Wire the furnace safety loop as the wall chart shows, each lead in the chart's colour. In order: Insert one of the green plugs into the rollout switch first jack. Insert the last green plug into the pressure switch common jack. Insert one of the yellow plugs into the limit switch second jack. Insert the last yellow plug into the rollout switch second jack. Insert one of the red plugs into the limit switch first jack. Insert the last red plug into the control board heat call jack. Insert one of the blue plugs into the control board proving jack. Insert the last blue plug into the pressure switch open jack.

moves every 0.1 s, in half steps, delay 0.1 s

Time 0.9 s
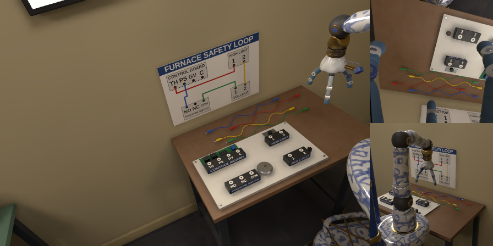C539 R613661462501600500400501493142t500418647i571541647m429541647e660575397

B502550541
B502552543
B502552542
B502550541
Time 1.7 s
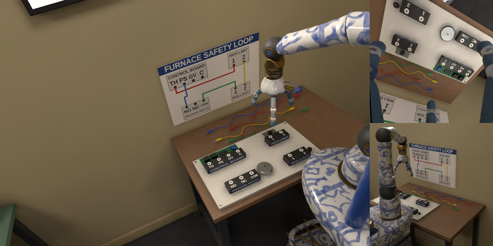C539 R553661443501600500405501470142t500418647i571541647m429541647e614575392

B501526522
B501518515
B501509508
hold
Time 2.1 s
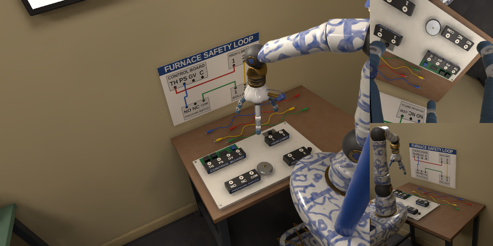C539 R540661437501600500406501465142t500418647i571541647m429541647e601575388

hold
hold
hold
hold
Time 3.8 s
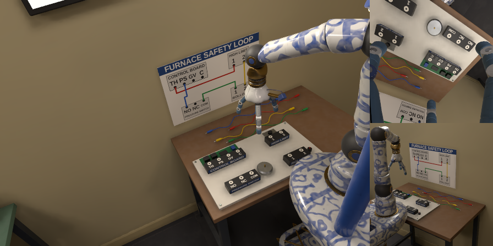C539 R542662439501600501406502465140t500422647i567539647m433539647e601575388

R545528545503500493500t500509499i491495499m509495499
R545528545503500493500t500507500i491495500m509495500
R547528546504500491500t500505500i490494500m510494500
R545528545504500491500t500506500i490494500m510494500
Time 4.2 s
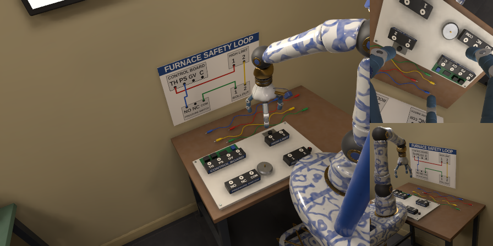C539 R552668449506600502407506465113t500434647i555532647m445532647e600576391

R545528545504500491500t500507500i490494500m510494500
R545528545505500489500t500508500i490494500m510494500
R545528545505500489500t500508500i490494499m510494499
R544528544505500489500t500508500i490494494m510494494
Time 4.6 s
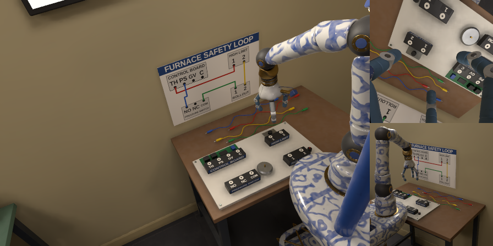C539 R562674458513599505407514465088t500443647i543525647m457525647e597576395

R545530545505500489500t500508500i490494490m510494490
R545530545505500489500t500509500i489494488m511494488
R544528544505500489500t500511495i490494491m510494491
R544528544506500487500t500512491i491495496m509495496
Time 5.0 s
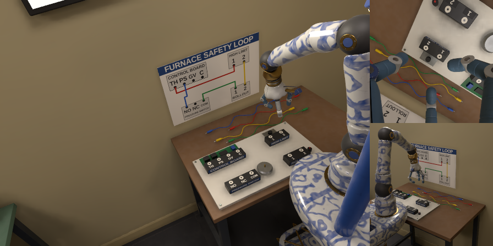C539 R571680468521598507409522465059t500454647i529516635m471516635e594578401

R545530545506500487500t500511488i497499498m503499498
R545530545506500487500t500512491i497498500m503498500
R545528545508500488500t500509495
R544530544508500488500t500507498
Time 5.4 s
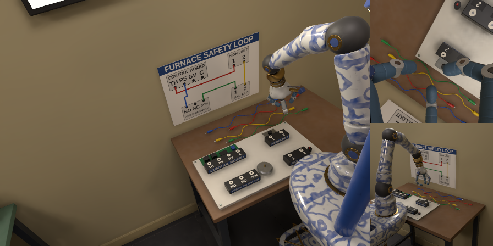C539 R581687477529595510411531466039t500470634i523513633m477513633e591580408

R544530544506500487500t500500501i492495495m508495495
R545530545505500489500t500494502i500500499m500500499
R544530544505500489500t500500499i501501501m499501501
R544530544506500487500t500504498
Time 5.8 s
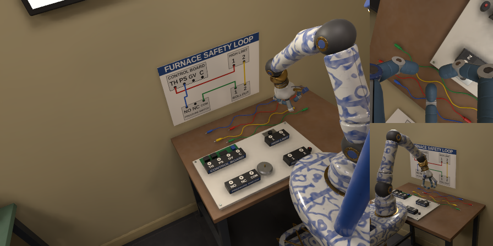C539 R591693487537592514414539467034t500470635i519511631m481511631e588584416

R544530544506500487500
R544530544505500489500
R546532543505500489500t500501500
R544532544507500490500
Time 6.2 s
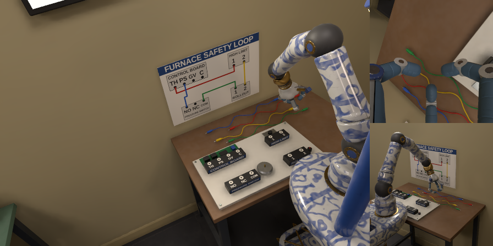C539 R601699496545588516418547469033t500475632i521512633m479512633e585589425

R544532542506500492500
R542532543504498491500
R544534544504498491500
R543534542504500491500
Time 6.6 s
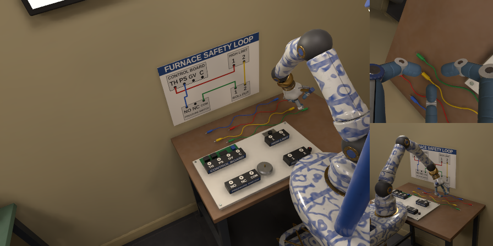C539 R610706505550584519421554470033t500475632i521512633m479512633e582596433

R543536542503500493500
R543538542503500493500
R543538542505500494500
R539542540
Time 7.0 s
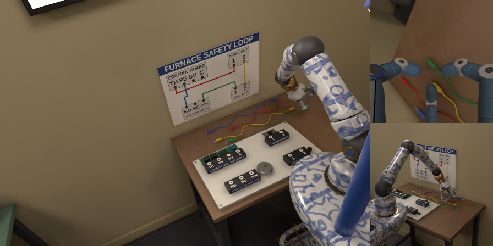C539 R619714514555581520424559471033t500475632i521512633m479512633e582605442

R537546535
R528550526501498498500e497546531
R517548516
R507532510
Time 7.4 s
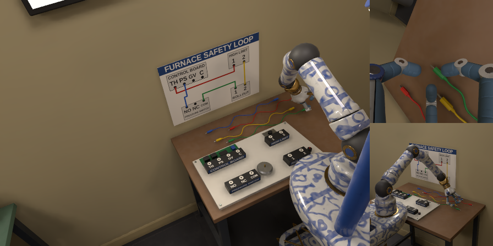C539 R626724520556580521425560471033t500475632i521512633m479512633e583614450

hold
R500500500502500501500
R498498499
R497500501500498500500t500503500i497498500m503498500
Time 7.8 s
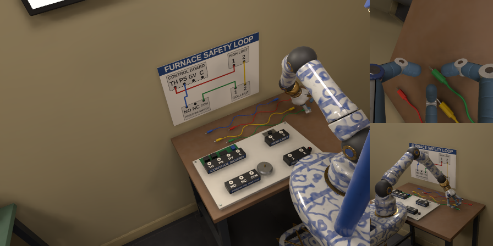C539 R627727521556580521425560472033t500475632i521512633m479512633e582618452

R490510507500490500500t500501500i498499499m502499499
R483522512500482500500t500503498i495497497m505497497
R486536511500482500500t500503500i498499500m502499500
R490540507500488500500t500502499i497498499m503498499
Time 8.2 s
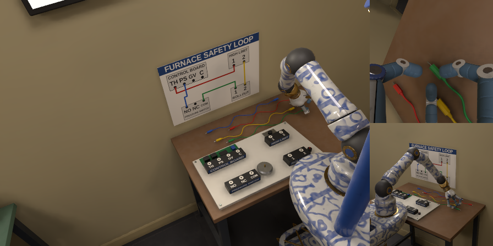C539 R624730523554580526428560465026t500478632i518510631m482510631e581619453

R492528503t500500501i500500501m500500501
R494512499i499500500m501500500
R496506498t500503499i496498498m504498498
R500506500t500506497i493496496m507496496
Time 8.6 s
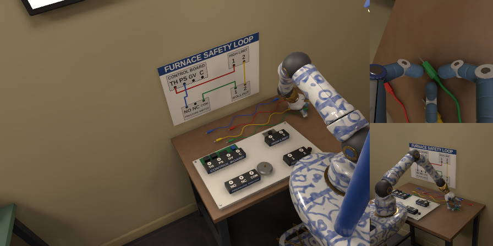C539 R623735524553580528429560463024t500479632i517510632m484510632e579623454

R500506500t500507497i492496496m508495496
Rt500505498i494497497
R500504500t500504500i495498499m504498499
Rt500503500m505498499
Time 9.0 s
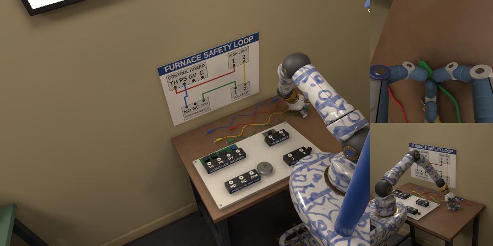C539 R623736523553580528429560463008t500486629i510505628m490505629e578624454

Rt500503500i495498499m505498498
R502506501t500504499i494498497m506498497
hold
R502504501m506497496
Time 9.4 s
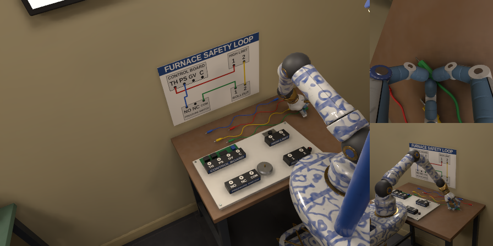C539 R623736523553580528429560463007t500487629i510504630m490505630e578624454

R502500501t500503500i493498497m507497496
R502494501
R502488501
R500484500t500502501i493497496m507498496
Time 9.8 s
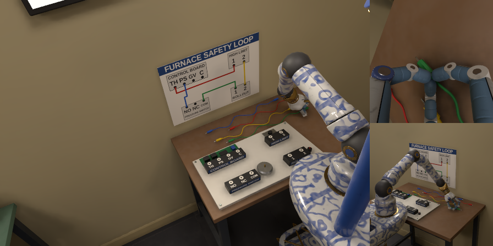C539 R623735524553580528429560463003t500491628i509504631m491503630e578623454

R500480500i492497496m508498496
R500476500t500502500
R500472500t500502500i492497495m509497495
R500472500t500503499i491496494
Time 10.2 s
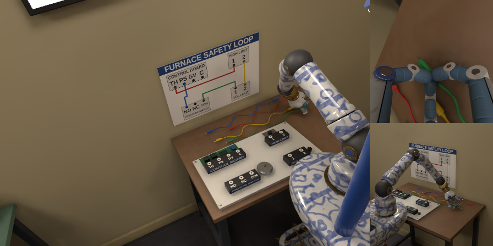C539 R623731523553580528429560463002t500492629i509504631m491503631e579620453

R500480500
R500492500
hold
Rt500501500i493498496m507498496
hold
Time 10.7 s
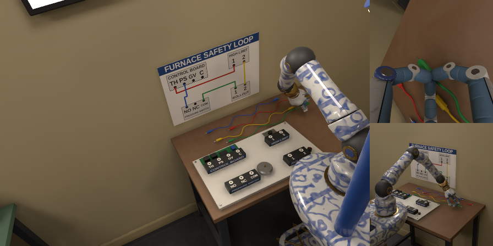C539 R623728524553580528429560463001t500492629i509503632m491503632e580617451

R500494500t500502500i492497495m508497495
R495470491498498504500t500505497i488495491m512495491
R488442479494498508500t500506497i487494490m513494490
R474424451486498520500t500507496i486493489m515494489
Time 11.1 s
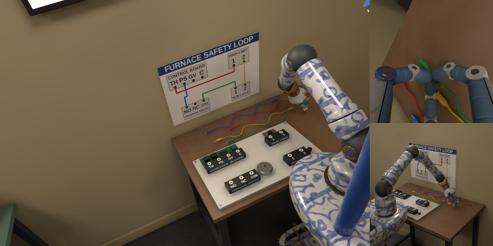C539 R622724522552581528429559462001t500493630i509503632m491503632e581615450

R461420423479498532500t500507496i485493488m516493488
R450432402472496542500t500509494i483492485m517492485
R445452395467494549500t500510493i482491484m518491484
R444470397465494552500
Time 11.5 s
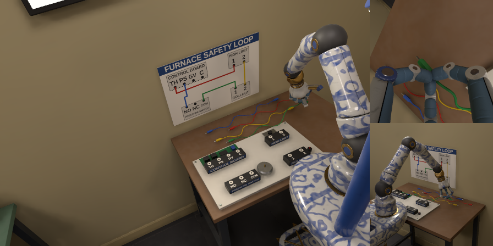C539 R613710505530594515419534453001t500493630i509504633m491503633e595597438

R447482401465494552500
R448488401464494554500
R449490404464494554500
R447494401464494554500
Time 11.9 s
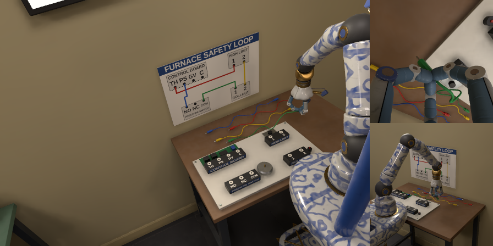C539 R600706484495600493416491446001t500493630i508504633m491503633e610589429

R445496400466494555500
R439500393464494554500
R439502388465494552500
R438510386470494546500e536520517
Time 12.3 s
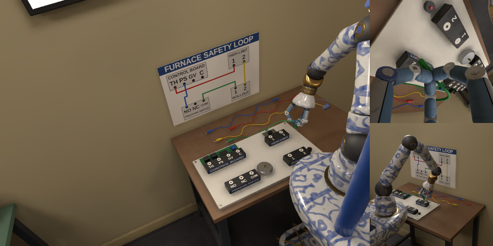C539 R587705462461587469429450449001t500493630i508504633m491503633e621589428

R440516391475496539500e530522520
R454530417485498524500
R472538450
R489528477497500503500
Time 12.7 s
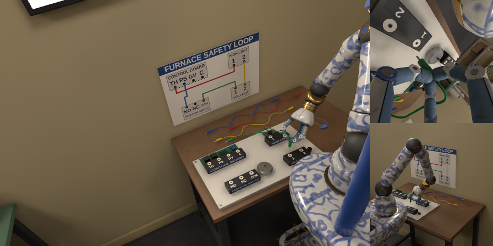C539 R576709442444571457444430456001t500493630i508504633m491503633e627593432

hold
hold
R500500500
hold
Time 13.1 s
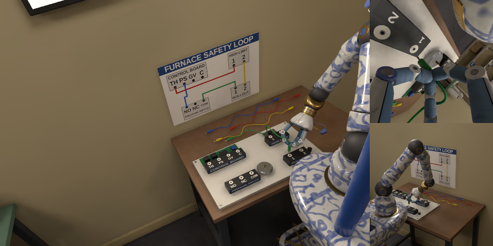C539 R575712440444570456445429457001t500493630i508503633m491503633e628596434

hold
hold
hold
hold
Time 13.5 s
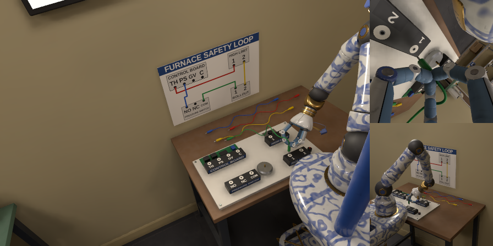C539 R575712440444570456445429457001t500493630i508503633m491503633e628596434

hold
hold
hold
hold
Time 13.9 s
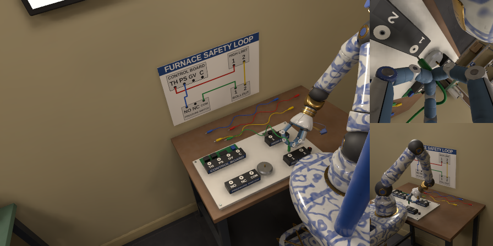C539 R575712440444570456445429457001t500493630i508503633m491503633e628596434

hold
hold
hold
hold
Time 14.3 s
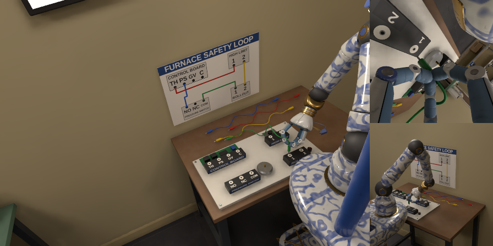C539 R575712440444570456445429457001t500493630i508503633m491503633e628596434

hold
hold
hold
hold
hold
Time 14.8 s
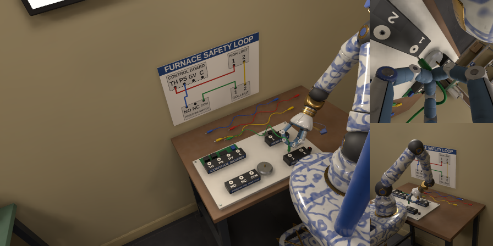C539 R575712440444570456445429457001t500493630i508503633m491503633e628596434

hold
hold
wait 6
R503506495505500498500
R505512489511500496500
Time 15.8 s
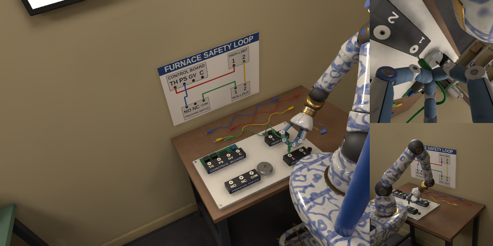C539 R575712440444570456445429457001t500493630i508503633m491503633e628596434

R505512489
R502508496
R500508500
R500508500
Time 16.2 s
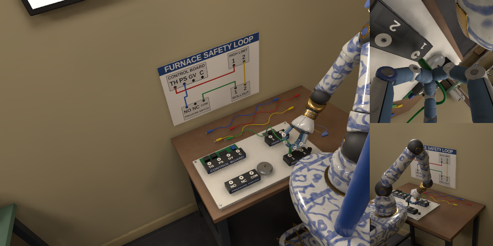C539 R576714439445573460444432454001t500493630i508503633m491503633e629595434

R500512500
R500516500
R500518500
R500518500
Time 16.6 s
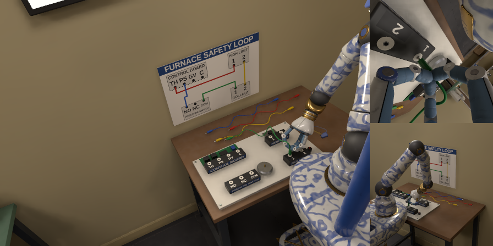C539 R576717439445573460444432454001t500494630i508504633m491503633e629597435

R499520502t500509494i482490484m519491484
R499522502
R499520502
hold
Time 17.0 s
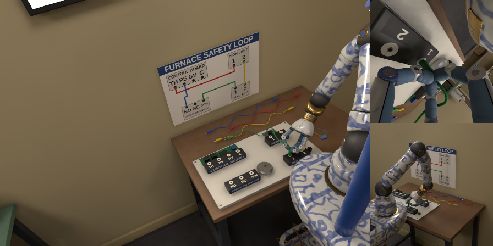C539 R576719439445573459444431454001t500496629i508506633m491505633e630599438

hold
R498508499i482488485
R498504499t500502497i487491489m514492488
R498502499t500494501i497497496m504498495
R498500499t500489503i505501499m496502499
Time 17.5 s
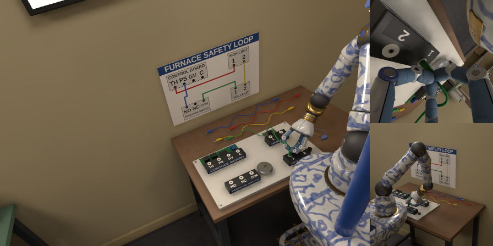C539 R576719439445573460444432454001t500496629i508506633m491505633e630599437

R499498502t500489504i506503501m495504500
R503492503t500491504i506503502m494505502
R517472515t500497501i503502501m497503501
R531452532500502500500t500498500i503502500m497502500
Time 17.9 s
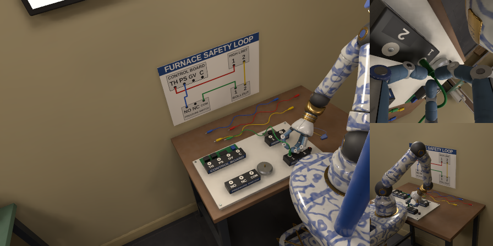C539 R576719439445573460443432454015t500484632i513508632m487508632e630599437

R521432556495512496500t500493500i506504500m494503500
R493424572486524492500t500492500i507504500m493504500
R445438567480534486500
R403464552476542485500
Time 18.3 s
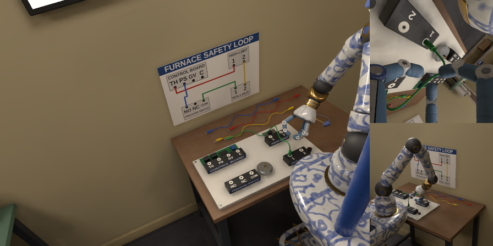C539 R579706450444573462437432462028t500477633i519511633m481511632e627592430

R383480543474548484500
R384488537473552483500
R388494537473552481500
R394498539475552482500
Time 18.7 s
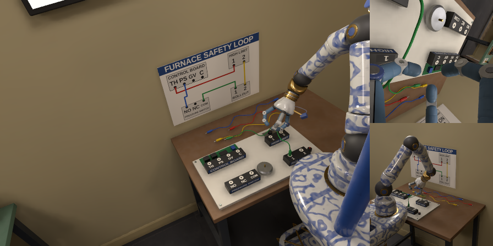C539 R558700460442574467422438497034t500475633i521512633m478513633e616592432

R394504548475552482500
R398510554473550483500
R399526562473550483500
R403548563477550483500
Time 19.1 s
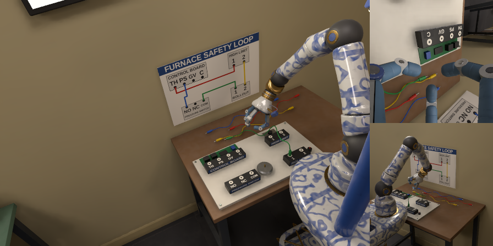C539 R536701470442577473420452537034t500475633i521512633m478513633e603595438

R417576556481542485500
R438596544485534489500
R461596528492522494500
R483574514
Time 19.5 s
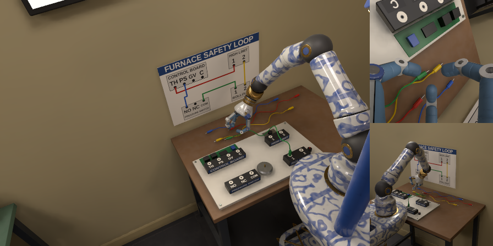C539 R519716481444580478431469565034t500475633i521512633m478513633e589609448

R493542506
R499516502
hold
hold
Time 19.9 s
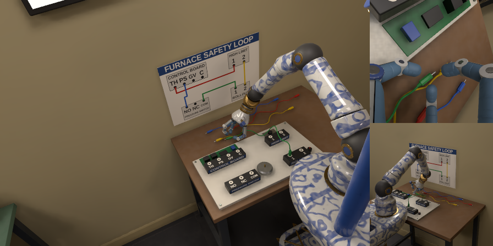C539 R517726483443580479433470568034t500475633i521512633m478513633e587616453

R501512516t500504500i498499500m502498500e490514507
R503526532t500503499i499499499m501499499
R501536536500502500500t500504499i496497498m504497498
R501540527t500504500i496498500m504498500
